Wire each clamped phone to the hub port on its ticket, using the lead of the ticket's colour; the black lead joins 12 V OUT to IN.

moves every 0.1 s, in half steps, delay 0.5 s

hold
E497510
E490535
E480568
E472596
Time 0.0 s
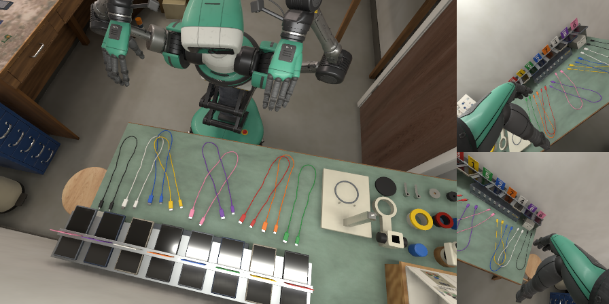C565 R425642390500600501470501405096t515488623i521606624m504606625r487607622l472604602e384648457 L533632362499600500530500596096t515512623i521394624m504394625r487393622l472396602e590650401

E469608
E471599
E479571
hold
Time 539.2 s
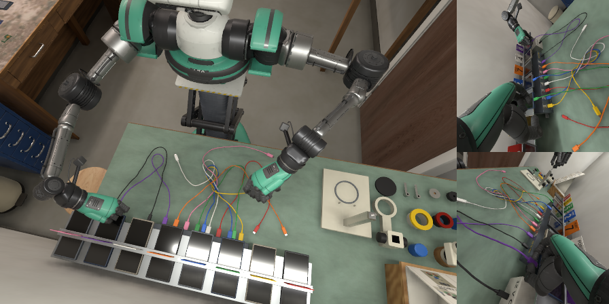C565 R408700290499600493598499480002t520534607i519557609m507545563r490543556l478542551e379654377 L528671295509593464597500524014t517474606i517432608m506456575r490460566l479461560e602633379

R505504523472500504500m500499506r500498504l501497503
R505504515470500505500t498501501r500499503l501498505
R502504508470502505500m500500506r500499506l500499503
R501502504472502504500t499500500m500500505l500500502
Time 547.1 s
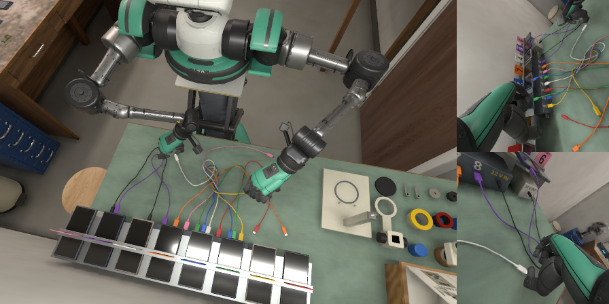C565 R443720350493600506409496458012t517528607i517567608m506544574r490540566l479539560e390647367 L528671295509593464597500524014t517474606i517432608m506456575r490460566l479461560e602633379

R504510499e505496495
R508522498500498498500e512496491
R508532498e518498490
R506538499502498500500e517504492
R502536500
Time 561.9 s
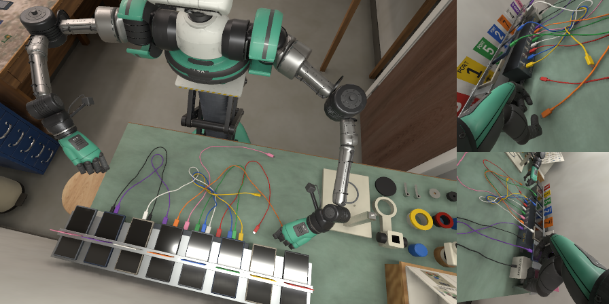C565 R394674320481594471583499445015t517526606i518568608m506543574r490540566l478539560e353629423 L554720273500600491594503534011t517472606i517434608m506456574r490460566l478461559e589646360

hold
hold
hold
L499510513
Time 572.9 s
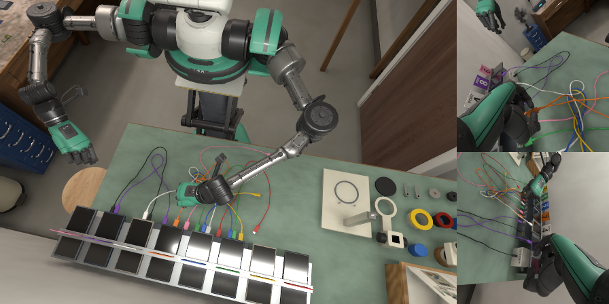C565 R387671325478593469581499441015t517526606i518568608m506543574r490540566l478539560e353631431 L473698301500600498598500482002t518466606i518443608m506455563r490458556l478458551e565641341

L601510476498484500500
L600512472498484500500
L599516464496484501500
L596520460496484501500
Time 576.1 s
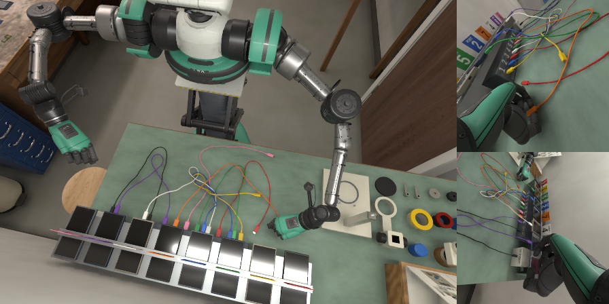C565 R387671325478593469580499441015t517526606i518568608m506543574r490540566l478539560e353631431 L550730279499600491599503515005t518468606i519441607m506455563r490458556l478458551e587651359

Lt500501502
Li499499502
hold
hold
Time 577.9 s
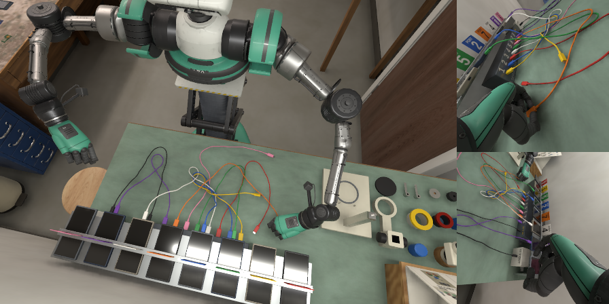C565 R387671325478593469580499441015t517526606i518568608m506543574r490540566l478539560e353631431 L550730280498600490599503515001t517466606i519443607m506456572r490460564l479461558e587650360

Lm500500497r500499497l500499498
L501500504
L501488504
L500472502i501511493m500499498r500499499l500499499
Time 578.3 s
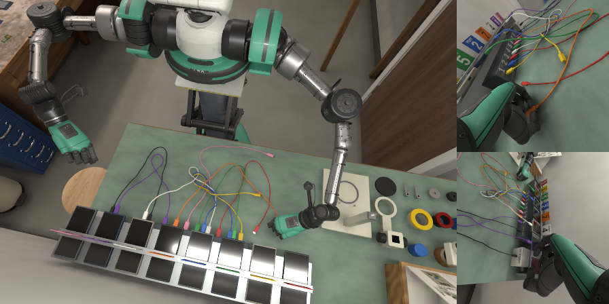C565 R387671325478593469580499441015t517526606i518568608m506543574r490540566l478539560e353631431 L550730280498600490599503515000t518465605i519443607m507456568r490460561l479460555e588650360

L498452502
L496436509500502500500
L492422518500506498500r500499499e523464520
L476418532500508498500e526462525
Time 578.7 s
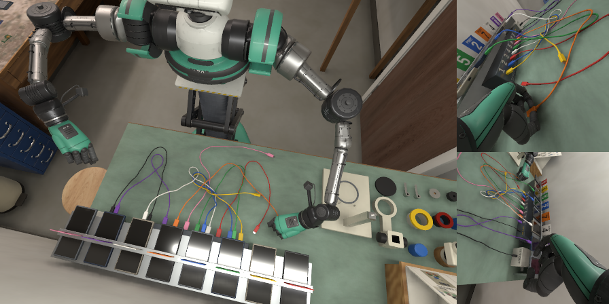C565 R387671325478593469580499441015t517526606i518568608m506543574r490540566l478539560e353631431 L550730280498600491599503515000t518465605i519443608m507456565r490459557l478459552e588650360

L454422549500510500500e528466533
L429436559500512500500
L406448556500514498500
L390462549500514498500
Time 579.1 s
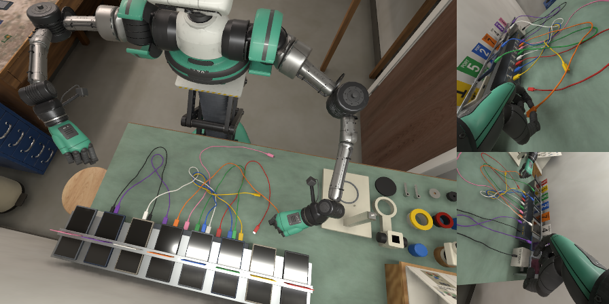C565 R387671325478593469580499441015t517526606i518568608m506543574r490540566l478539560e353631431 L549719282499600490599503514001t518465605i518443608m507455563r490458557l478458552e591647363

L384470542500516500500
L381476535500516500500
L379482527498516500500e458498448
L378486521498514500500
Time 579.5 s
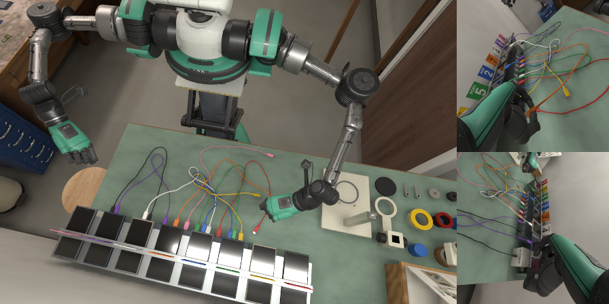C565 R388671325478593469580499441015t517526606i518568608m506543574r490540566l478539560e353631431 L537703292499599490600502506001t518465605i519443608m507455563r490457556l478458551e596640368

L374488516498514500500
L375494509498514498500
L375496501498512500500e414502437
L381500491498510500500e410500444
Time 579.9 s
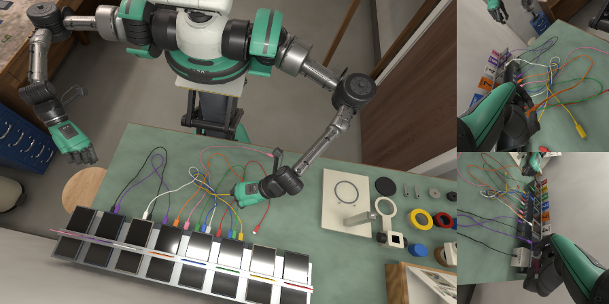C565 R388671325478593469580500441015t517526606i518568608m506543574r490540566l478539560e353631431 L512697300499599489600501495001t518465605i519443608m507455563r490457556l478458551e592640363

L395502480e408506453
L415506468500504500500e414508464
L438512452e423512474
L459516446498500502500e437512483
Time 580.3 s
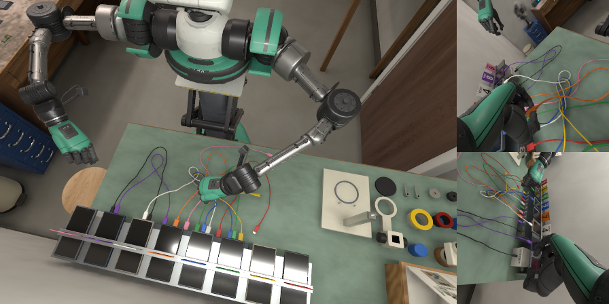C565 R388671325478593469580500441015t517526606i518568608m506543574r490540566l478539560e353631431 L485695302499599488599499484001t518465605i519443608m507455563r490457556l478458551e579640350

L476516448
L487516458
L494514471
L496510482
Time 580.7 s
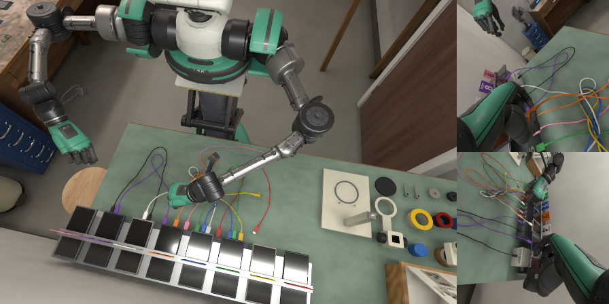C565 R387671325478593469580500441015t517526606i518568608m506543574r490540566l478539560e353631431 L463696296499599488598499479001t518465605i519443608m507455563r490457556l478458551e559641339

L498504492
hold
hold
L501496494504502509500
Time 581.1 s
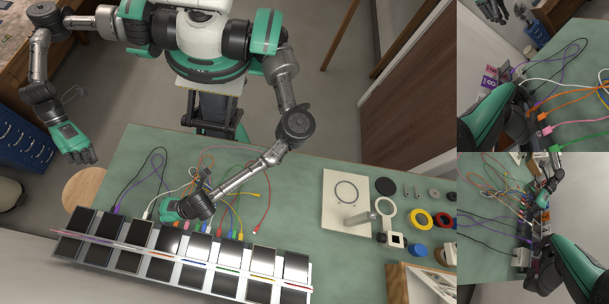C565 R387671325478592469580499441015t517526606i518568608m506543574r490540566l478539560e353631431 L458699287498599488598500480001t518465605i519443608m507455563r490457556l478458551e547644336

L499496486508504519500t502491496i503512492l500500499
L498498482508504517500
L497498486505504511500
L498498492
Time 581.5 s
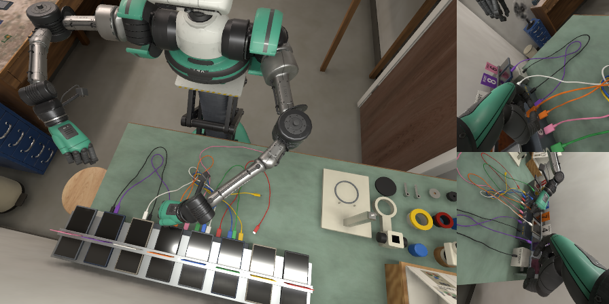C565 R387671325478593469580499441015t517526606i518568608m506543574r490540566l478539560e353631431 L458701284498599487598500480001t518465605i519443608m507455563r490457556l478458551e545644336

hold
L500498500500500500500
hold
hold
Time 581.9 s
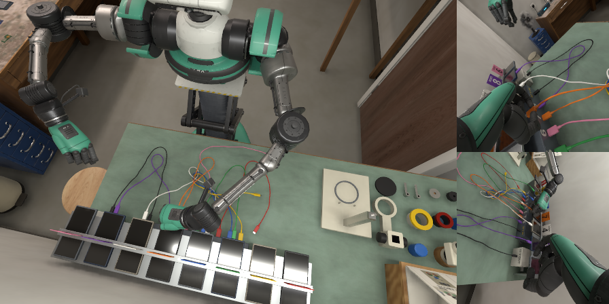C565 R388671325478593469580499441015t517526606i518568608m506543574r490540566l478539560e353631431 L457700282487599492597511477001t518465606i518443608m507455563r490457556l478458551e544648336

hold
hold
hold
hold
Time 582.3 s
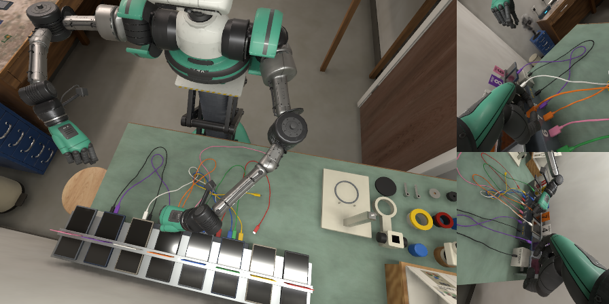C565 R387671325478593469580499441015t517526606i518568608m506543574r490540566l478539560e353631431 L457700281486599493597512477001t518465606i519443608m507455563r490457556l478458551e543648336

L500500502502504500500
L500500502504510499500
L500498500t500491497
L499498496
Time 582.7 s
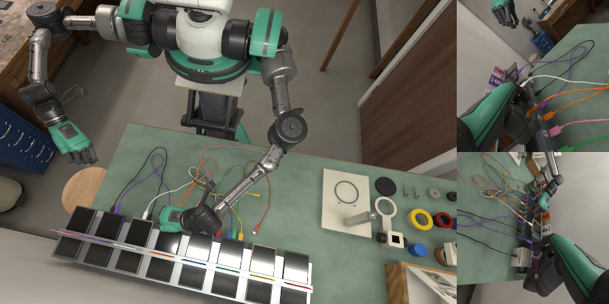C565 R387671325478593469580499441015t517526606i518568608m506543574r490540566l478539560e353631431 L457700281486599493597512477001t519465606i519443608m507455563r490457556l478458551e543648336

L499498494
L499500494
hold
L499500496
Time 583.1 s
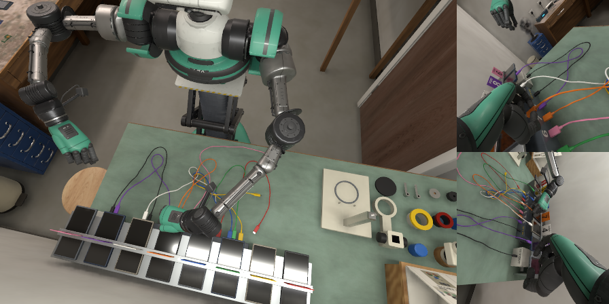C565 R387671325478593469580499441015t517526606i518568608m506543574r490540566l478539560e353631431 L457700281486599495595512473001t519465606i519443608m507455563r490457556l478458551e541649336

hold
hold
L502500500
L503500503
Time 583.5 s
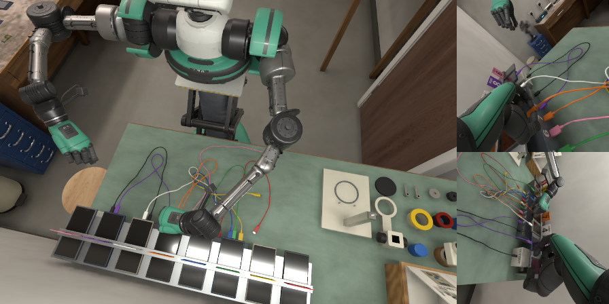C565 R388671325478592469580499441015t517526606i518568608m506543574r490540566l478539560e353631431 L457700281486599495595512473001t518466606i519444607m507455563r490457556l478458551e539648336

L501500504496500501500
L499498504494500501500
L500496502494500501500
L500498502496502501500
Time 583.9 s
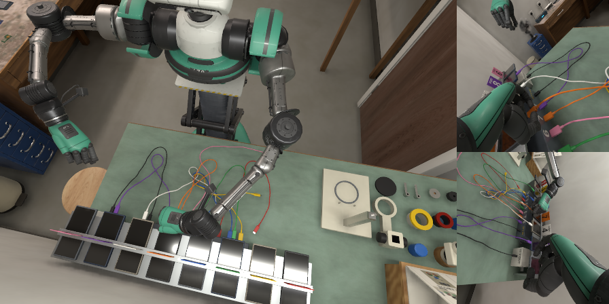C565 R388671325478592469580499441015t517526606i518568608m506543574r490540566l478539560e353631431 L457700281486599495595512473001t518466606i519444607m507455563r490457556l478458551e539648336

L500500500
L500500500
hold
hold
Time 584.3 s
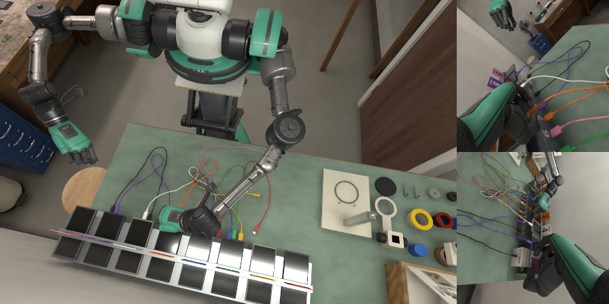C565 R387671325478593469580499441015t517526606i518568608m506543574r490540566l478539560e353631431 L457700281485599492595512472001t518466606i519444607m507455563r490457556l478458551e541649336

hold
L500498500500496500500
L500498500500494500500
hold
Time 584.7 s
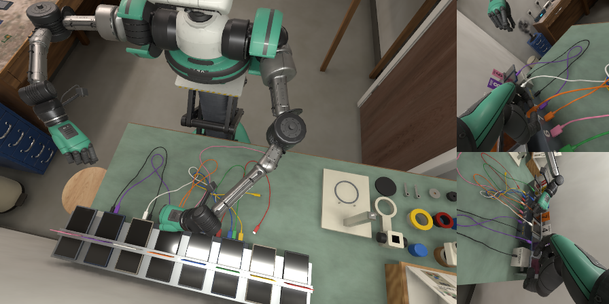C565 R387671325478593469580499441015t517526606i518568608m506543574r490540566l478539560e353631431 L457700281485598491595512471001t518466606i519444607m507455563r490457556l478458551e542649336

hold
L500500498
L499500496
L499498494
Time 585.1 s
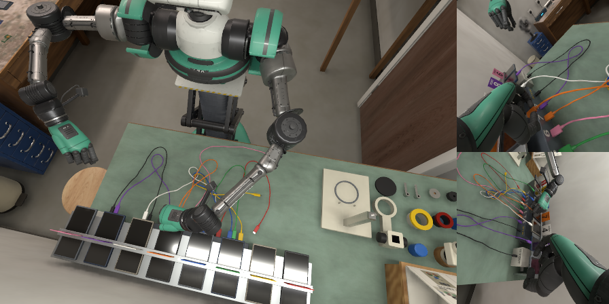C565 R387671325478593469580499441015t517526606i518568608m506543574r490540566l478539560e353631431 L457700281485598491596512473001t518466606i519444607m507455563r490457556l478458551e542649336

hold
hold
hold
hold
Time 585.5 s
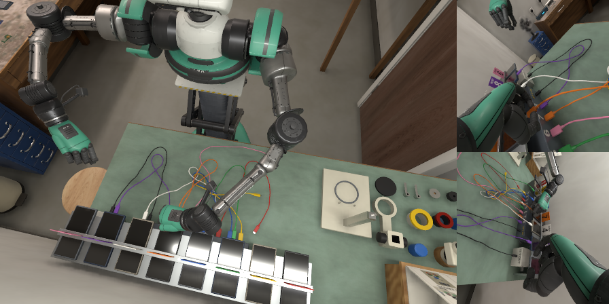C565 R387671325478593469580499441015t517526606i518568608m506543574r490540566l478539560e353631431 L457700281485598491596512474001t518466606i519444607m507455563r490457556l478458551e543649336

Lt501484492i504516488l501500501
Lt501481490i504518486
L499500496500502500500t501480489i504519485
L501500494t501481490
L501498494
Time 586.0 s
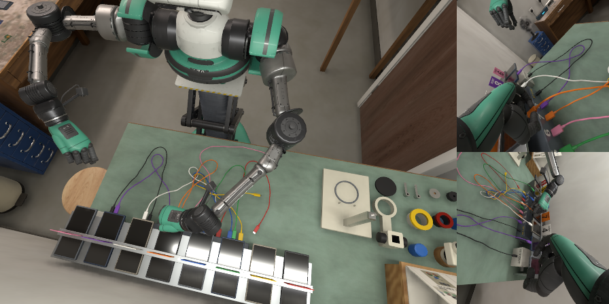C565 R388671325478592469580499441015t517526606i518568608m506543574r490540566l478539560e353631431 L457700281485598491596512474001t518466606i519444607m507455563r490457556l478458551e542649336

L500498492
L500500490
L500500490
L500500490
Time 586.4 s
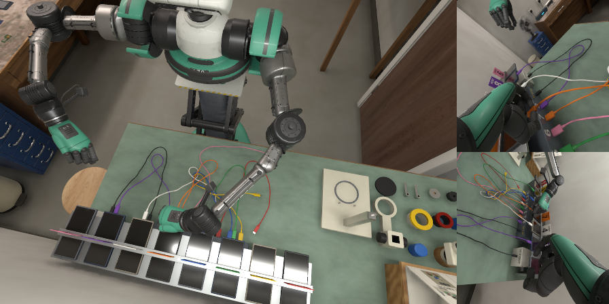C565 R388671325478592469580499441015t517526606i518568608m506543574r490540566l478539560e353631431 L457700280485598491596512473000t518465606i519444607m507455563r490457556l478458551e542649336

hold
hold
hold
hold
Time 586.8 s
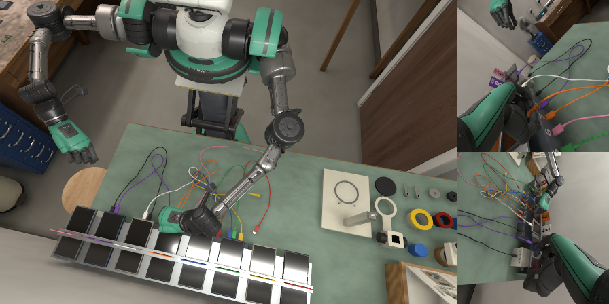C565 R388671325478592469580499441015t517526606i518568608m506543574r490540566l478539560e353631431 L457699280485598491596512473000t519465606i519444607m507455563r490457556l478458551e541649336

hold
L500500492497502503500
L498500492493502506500
L500500492491500506500e512498497
L500502490491500506500
L499500488
L499500486
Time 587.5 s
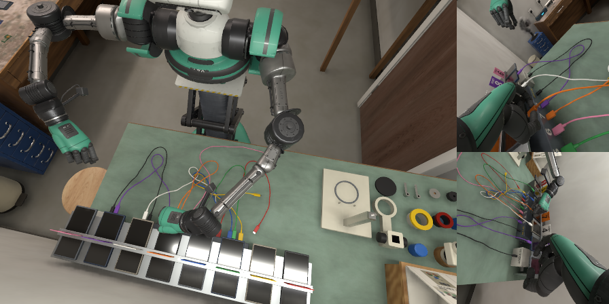C565 R388671325478592469580499441015t517526606i518568608m506543574r490540566l478539560e353631431 L457699280485598491596512473000t519465606i519444607m507455563r490457556l478458551e540649336

L499500486498500500500
hold
hold
hold
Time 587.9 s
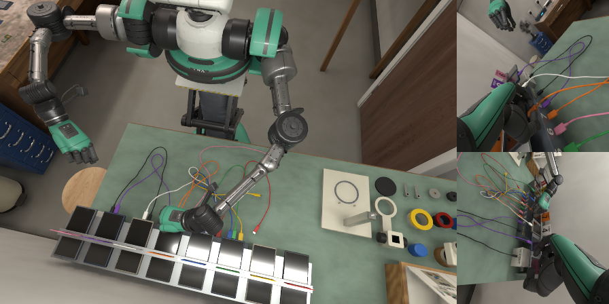C565 R388671325478592469580499441015t517526606i518568608m506543574r490540566l478539560e353631431 L457699279481597485595514471000t519465606i519444607m507455563r490457556l478458551e543649336

hold
L500500492496500501500
L499500494492500502500
L498500492493500504500
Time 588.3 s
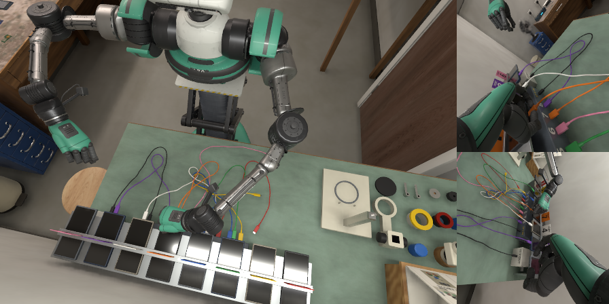C565 R388671325478592469580499441015t517526606i518568608m506543574r490540566l478539560e353631431 L456699279481597484594514470000t520465606i519444607m507455563r490457556l478458551e543649336

L500500492493502504500
L500500490
hold
L500500490498498500500
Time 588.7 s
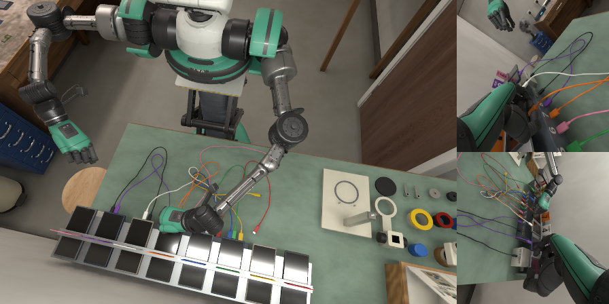C565 R388671325478592469580499441015t517526606i518568608m506543574r490540566l478539560e353631431 L456699278480596482594514470000t520465606i519444607m507455563r490457556l478458551e544649336

hold
hold
L500500492t499486494i503516489
L499498496t500495498i501506497
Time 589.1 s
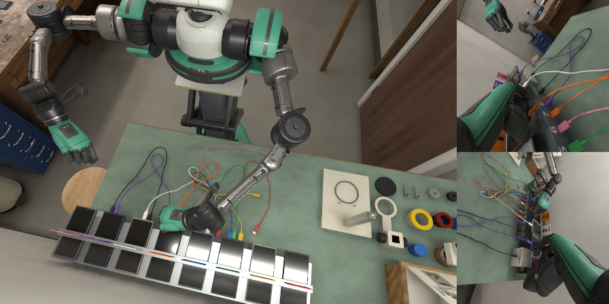C565 R388671325478592469580499441015t517526606i518568608m506543574r490540566l478539560e353631431 L456700278479595479594514468000t520465606i519444607m507455563r490457556l478458551e545650337

L500498498t500501500i501500500
L500498498t500501500i500499500
L500498502t500502500i500498500
L501494506t499503501i499498500
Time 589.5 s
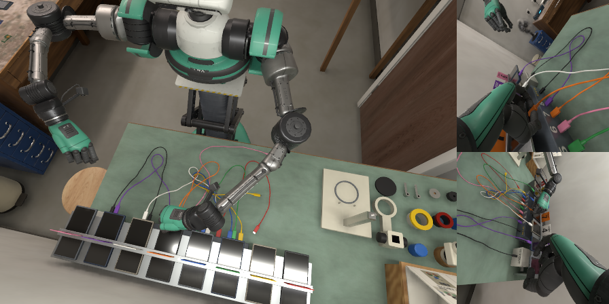C565 R388671325478592469580499441015t517526606i518568608m506543574r490540566l478539560e353631431 L456700278478595478594514469000t520465606i519443607m507455563r490457556l478458551e546650337

L502486510t499506501i499493499m500500502r500501501l500501501
L506476511t498506500m500501506r500503503l500501504
L514466517502504498500t498503500i499495500r500502506l500501503
L525462521503508495500m500500506r500501504l501501506
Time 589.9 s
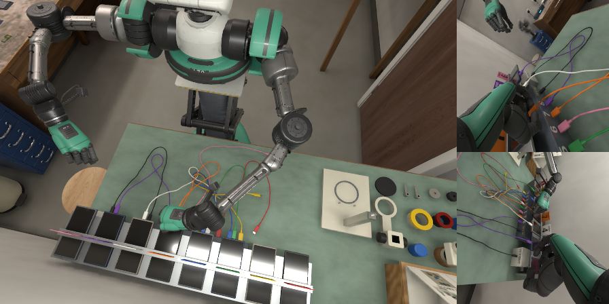C565 R387671325478593469580499441015t517526606i518568608m506543574r490540566l478539560e353631431 L456699278479595478594514469003t520466606i519442608m507455563r490457556l478458551e547650337

L544474523507514492500t499499500m500500506r500500503
L565492525508518490500r500500502e532486505
L575504522510522488500r500500502l500500502e528488506
L576508520511524485500r500500502e519492504
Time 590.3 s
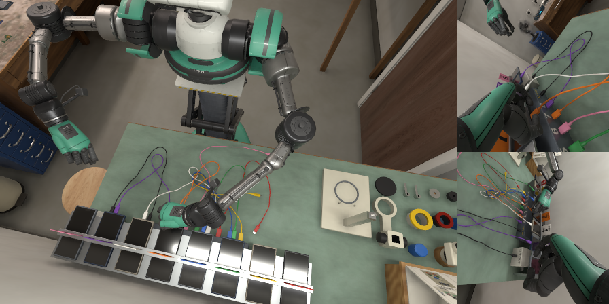C565 R387671325478593469580499441015t517526606i518568608m506543574r490540566l478539560e353631431 L457696280479595478594514469012t519473607i518435607m507456567r490459558l478460554e549649337

L569510517509524486500r500500502e515496503
L561510515508520488500r500500502e513496503
L550508513506514490500
L544506513505510493500m500500501
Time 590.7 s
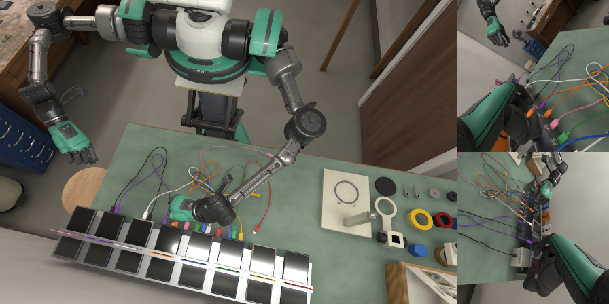C565 R387671325478593469580499441015t517526606i518568608m506543574r490540566l478539560e353631431 L468692286482597484591510459012t518472607i518434608m507456573r490460563l479460558e555646338

L533506511503508493500l500501500
L522502505
L511502502502502498500
hold
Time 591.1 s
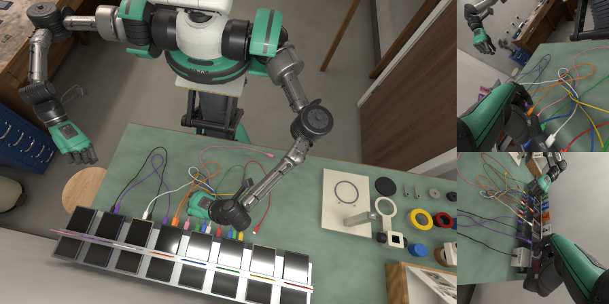C565 R387671325478593469580499441015t517526606i518568608m506543574r490540566l478539560e353631431 L481693290489599492585505447012t517472607i518434608m507456574r490460565l479460559e560644339

hold
hold
B500503500
B500513500
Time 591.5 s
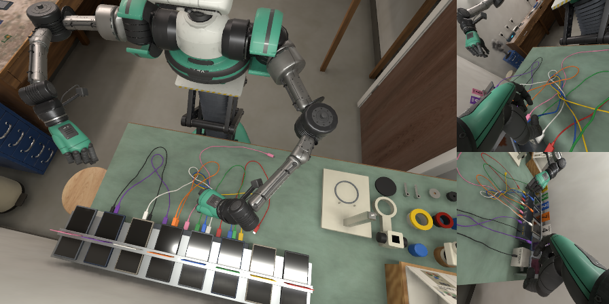C565 R388671325478593469580499441015t517526606i518568608m506543574r490540566l478539560e353631431 L489695292492600494582503442012t517472607i518434608m507456575r490460566l478461559e563644341

B500526500
B500539500
B500548500
B501553500
B501553500
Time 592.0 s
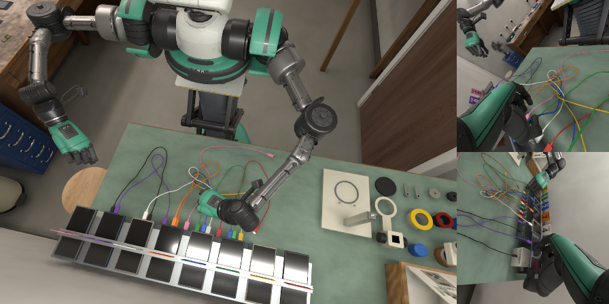C565 R388671325478593469580499441015t517526606i518568608m506543574r490540566l478539560e353631431 L489695292493600495581503442012t517472607i518434608m507456575r490460566l478461559e563644341

B500548500
B500540500
B500529500
B500516500
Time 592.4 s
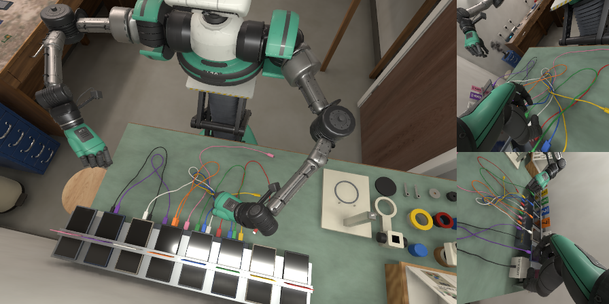C565 R402671322478593469580499441015t517526606i518568608m506543574r490540566l478539560e368631428 L504695289493600495581503442012t517472607i518434608m507456575r490460566l478461559e578644337

hold
hold
hold
hold
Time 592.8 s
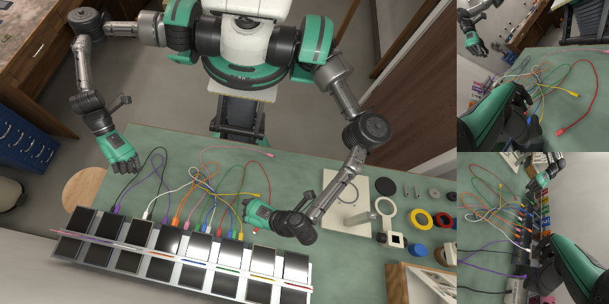C565 R424671317478592469580500441015t517526606i518568608m506543574r490540566l478539560e388631424 L525695284492600495581503442012t517472607i518434608m507456575r490460566l478461559e598644333

hold
hold
hold
hold
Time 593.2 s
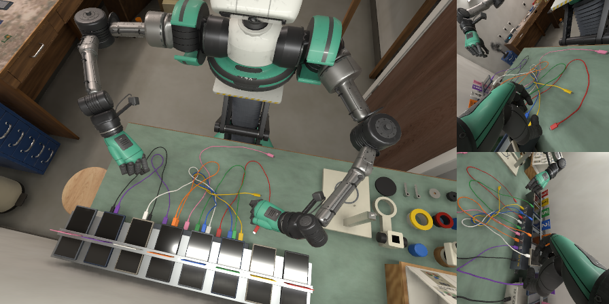C565 R427671316478592469580500441015t517526606i518568608m506543574r490540566l478539560e392631423 L528695284493600495581503442012t517472607i518434608m507456575r490460566l478461559e602644332

hold
hold
L504504509
L505512521
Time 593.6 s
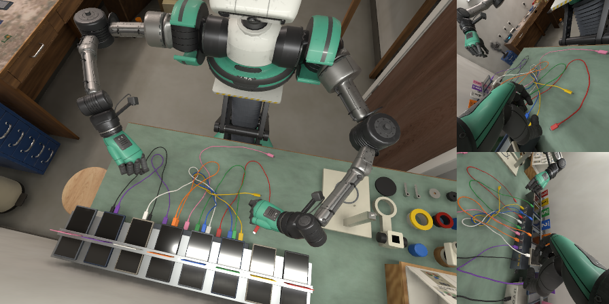C565 R427671316478592469580500441015t517526606i518568608m506543574r490540566l478539560e392631423 L529695283493600495581503442012t517472607i518434608m507456575r490460566l478461559e602644332

L507524533
L507536533
L499550504
L491560467
